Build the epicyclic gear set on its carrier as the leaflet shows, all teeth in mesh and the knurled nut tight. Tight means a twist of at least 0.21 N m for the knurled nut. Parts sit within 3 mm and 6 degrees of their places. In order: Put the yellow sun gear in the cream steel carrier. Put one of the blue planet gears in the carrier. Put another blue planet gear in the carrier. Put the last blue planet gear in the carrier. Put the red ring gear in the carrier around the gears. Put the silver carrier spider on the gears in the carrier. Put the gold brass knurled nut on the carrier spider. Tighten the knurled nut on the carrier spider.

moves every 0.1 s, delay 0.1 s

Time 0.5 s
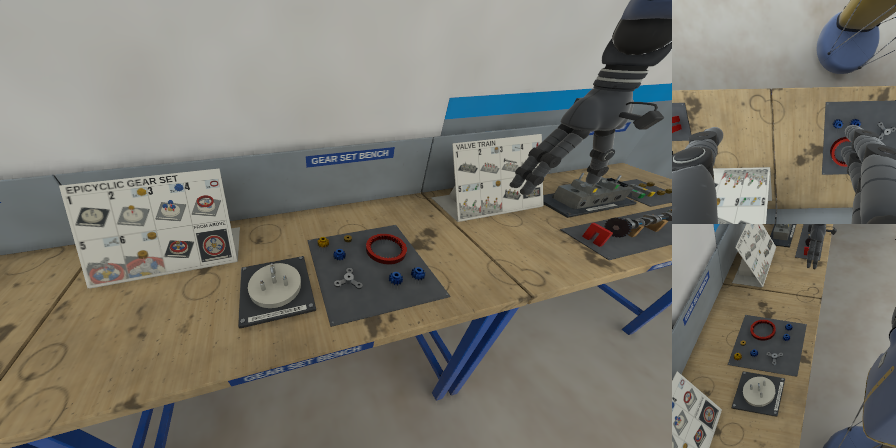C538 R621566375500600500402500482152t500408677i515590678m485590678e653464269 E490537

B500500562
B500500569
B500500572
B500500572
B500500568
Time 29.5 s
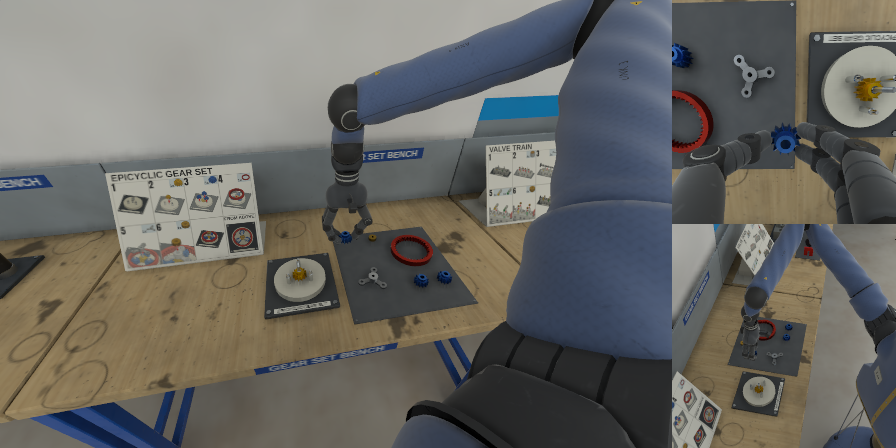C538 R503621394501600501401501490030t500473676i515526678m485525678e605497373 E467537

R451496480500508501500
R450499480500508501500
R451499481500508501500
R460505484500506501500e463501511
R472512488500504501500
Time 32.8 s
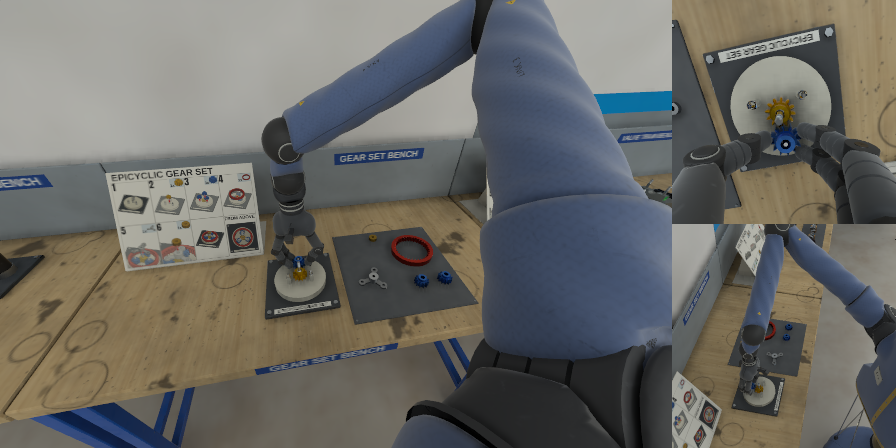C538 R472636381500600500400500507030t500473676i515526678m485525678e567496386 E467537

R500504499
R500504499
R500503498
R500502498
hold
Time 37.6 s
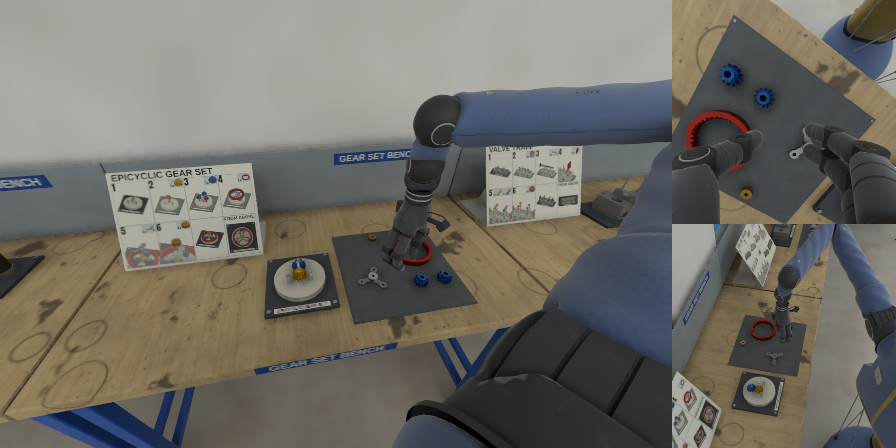C538 R547624375500600500425500434053t500461676i515537678m485537678e651526349 E467537

R514508497500495499500e514511488
R514508498501496500500e512510486
R514509497500496500500e511504485
R514509497500496500500e508493484
R513509497e505480483
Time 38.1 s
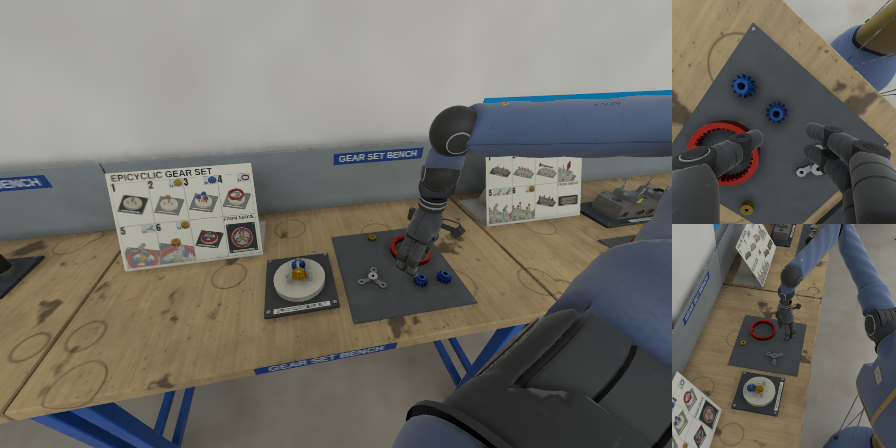C538 R556629374500600500431500427053t500461676i515537678m485537678e657529341 E467537

R511507497e501475485
R506503498
hold
hold
hold
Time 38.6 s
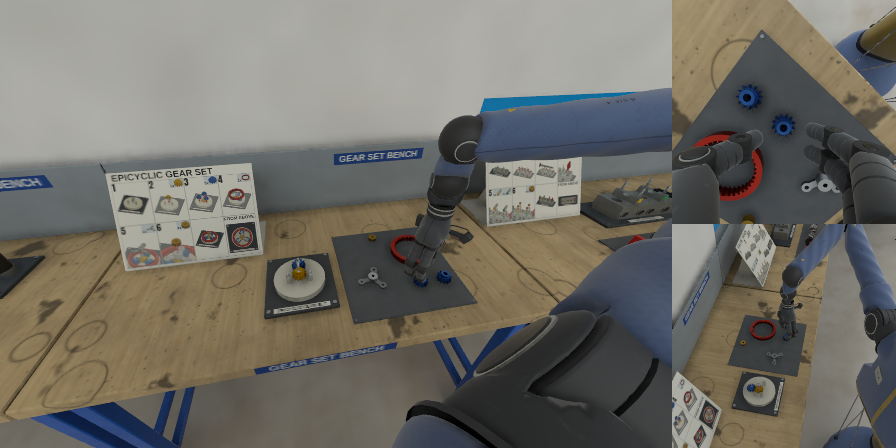C538 R561633374500600500433500426053t500461676i515537678m485537678e658521336 E467537

hold
R501505498e496489498
R502512499500499499500e494480499
R502517499e492479501
R501519499e493483502
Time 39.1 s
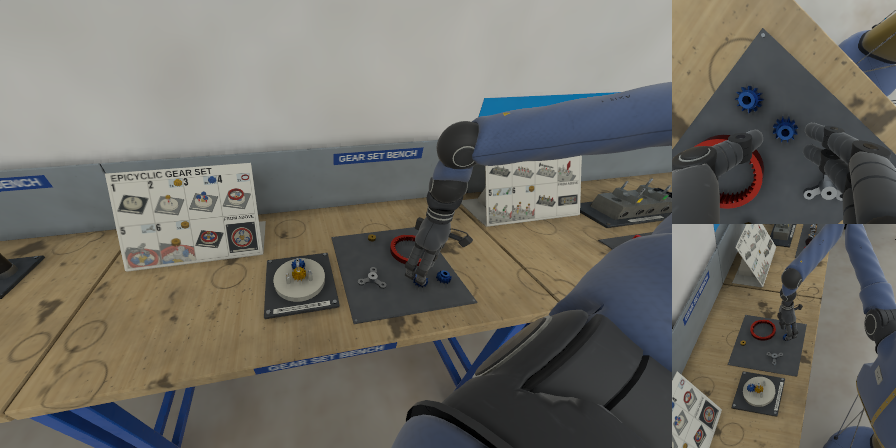C538 R562637374501600500433500426053t500461676i515537678m485537678e656516336 E467537

R501517499501499501500e497495501
R500513498e501505501
R499506498
hold
hold
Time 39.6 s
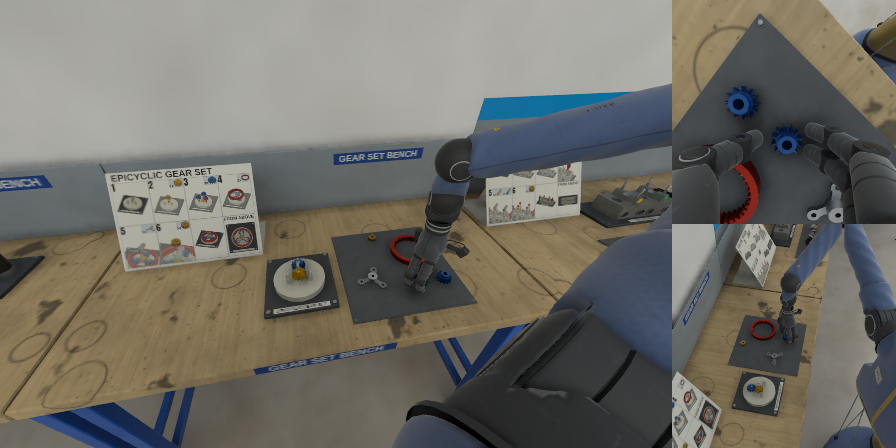C538 R562644374500600500434500425053t500461676i515537678m485537678e654514338 E467537

Rt500504500i500495500m500496500
Rm500495500
Rt500504500i500495500m500495500
Rt500504500i500495500m500495500
Rt500504500i500495500m500495500
Rt500504500i500495500m500495500
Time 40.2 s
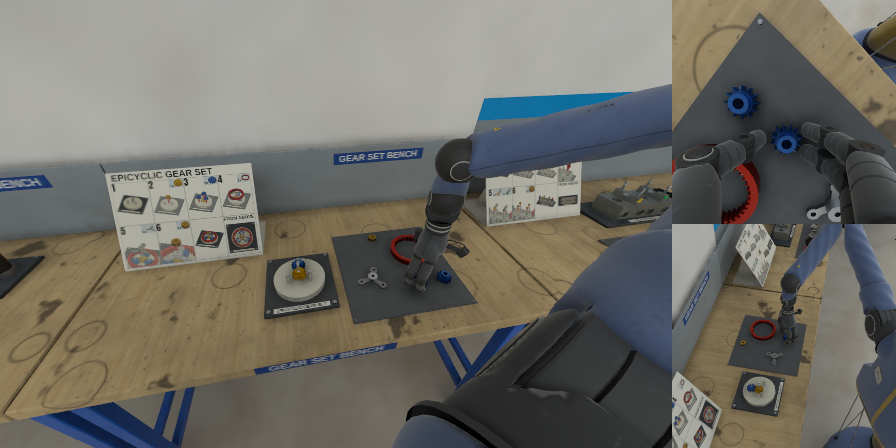C538 R562644374500600500434500425041t500467676i515530678m485531678e654514338 E467537

Rt500504500i500495500m500495500
Rt500504500i500494500m500495500
Rt500504500i500494500m500495500
Rt500501500i500499499m500499500
Rt500504499i500497498m500497499
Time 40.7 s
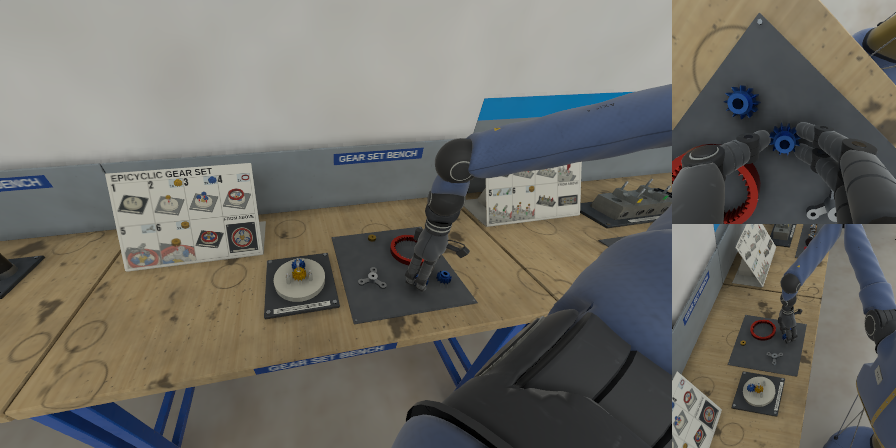C538 R562644374500600500434500425032t500471677i515525679m485525678e654514338 E467537

Rt500508498i500494498m500495498
Rt500510497i500492498m500493498
Rt500509497
Rt500510497i500491498m500492498
hold
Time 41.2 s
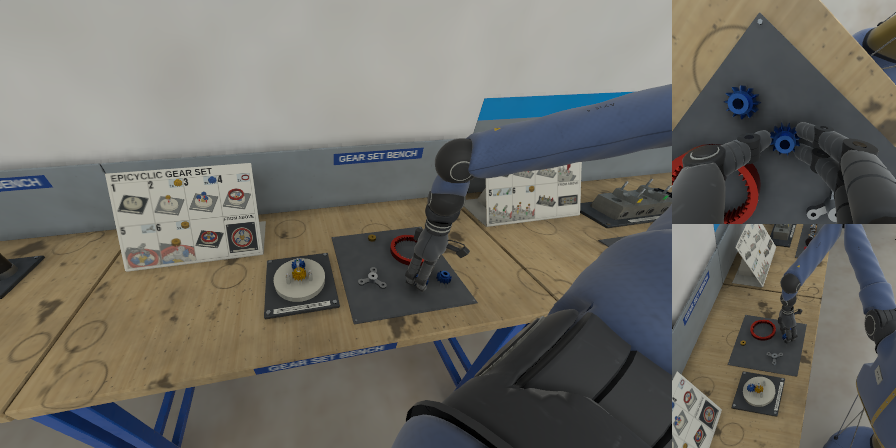C538 R562644374500600500434500425030t500472676i515524678m485524678e654514338 E467537

hold
R500489499
R498479499
R491467498500497500500
R482461498500494500500
R472463499500492500500e484478507
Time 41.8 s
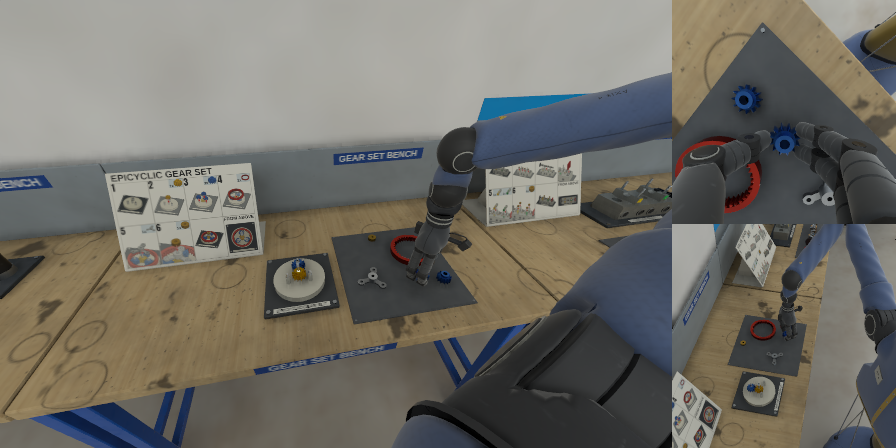C538 R560634373500600501436500423030t500472676i515524678m485524678e652507336 E467537

R465469499500490500500
R462477498499490500500
R461483497499491500500
R461487497500491501500
R458491497500490501500
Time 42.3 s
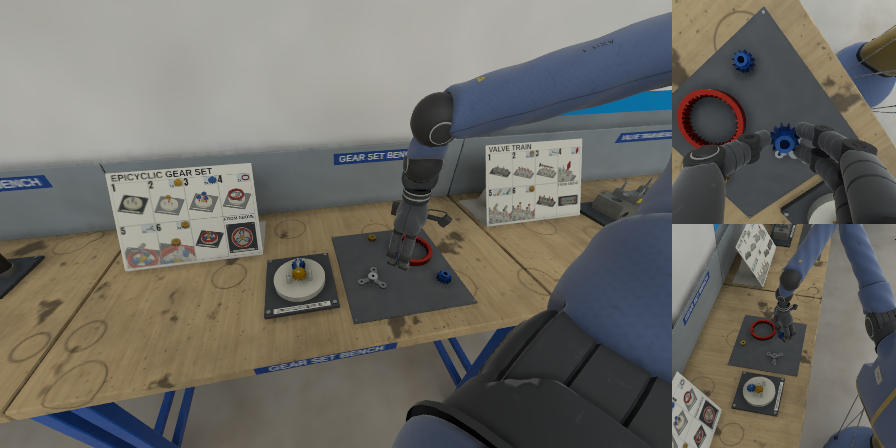C538 R543622373501600500449501414030t500472676i515524678m485524678e638493344 E467537

R456495497500490501500
R452498498500490501500
R448499498500489501500
R445498497500488502500
R444498497500488502500
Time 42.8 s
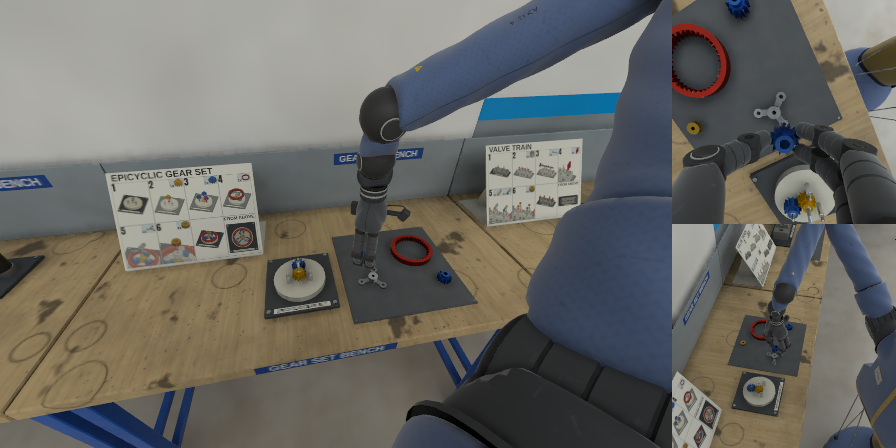C538 R517620372502600501467501406030t500472676i515524678m485524678e609478357 E467537

R445498497500488502500
R445498497500488501500e454501522
R451502497500490501500e467521530
R462510498500493502500e480534533
R476514499e490535528
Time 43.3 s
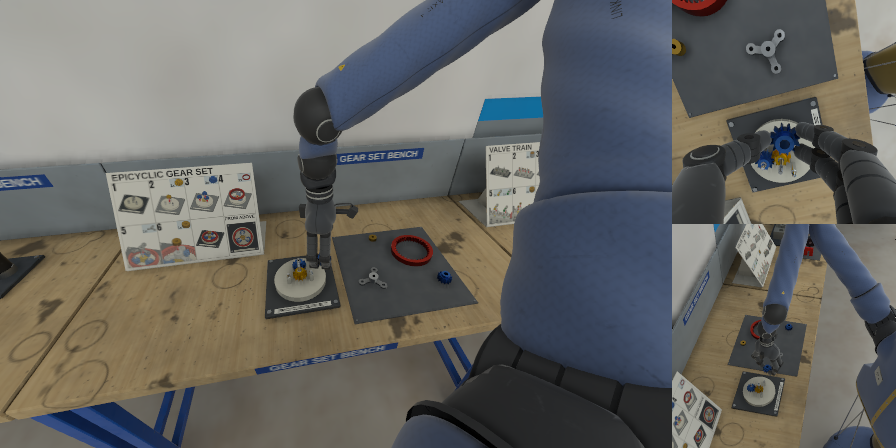C538 R486621370501600501490501401030t500472676i515524678m485524678e578479373 E467537

R489514499500499501500e497529521
R496509498e502520513
R499503498e504510506
Re504504502
hold
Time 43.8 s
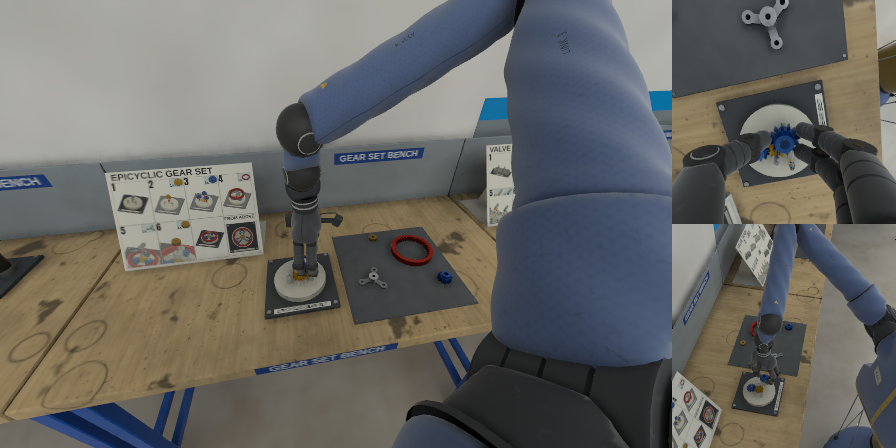C538 R482627370500600500492500400030t500472676i515524678m485524678e576486378 E467537

hold
hold
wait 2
R499499498
R499500499
R499501499
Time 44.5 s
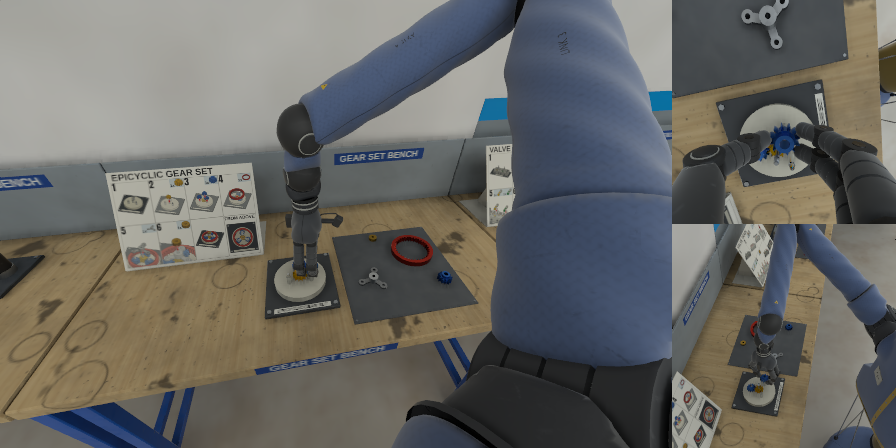C538 R481627370500600500492500400030t500472676i515524678m485524678e576486378 E467537

R499502499
R500503499
R500504498
R500504498
R500504498
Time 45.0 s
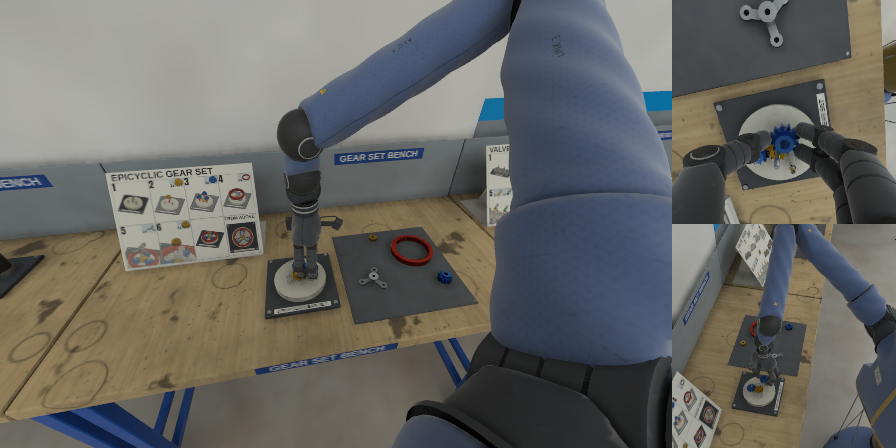C538 R481629370500600500492500400030t500472676i515524678m485524678e575487379 E467537

R500504499
R499504499
R499504499
R499503498
R500503498
